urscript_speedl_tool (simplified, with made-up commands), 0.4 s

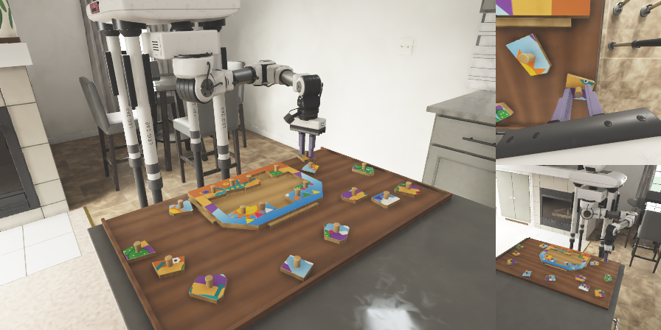R 188 407 1019, 0 100 0, -75 1 66, 25. Base. Camera 1358, -1 40 91, 100 4 0

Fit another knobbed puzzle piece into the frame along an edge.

speedl(in_tool([0.000, 0.000, -0.012, 0.00, 0.00, 0.00]), a=5)
rq_move(237)
set_base([0.000, 0.000, 0.000])
